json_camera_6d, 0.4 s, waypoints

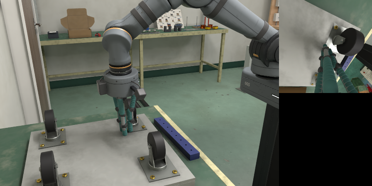R -45 116 790, 5 90 44, 15 -44 88, 14. Base. Camera 1215, -2 -93 -36
{"arm": {"position": [-0.045, 0.116, 0.790], "rotation": [-0.987, -0.027, 0.156, 0.152, -0.444, 0.883], "gripper": 0.014}, "base": [0.000, 0.000, 0.000]}

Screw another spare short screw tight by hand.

{"arm": {"position": [-0.051, 0.115, 0.795], "rotation": [-0.483, -0.302, 0.822, 0.869, -0.281, 0.407], "gripper": 0.000}, "base": [0.000, 0.000, 0.000]}
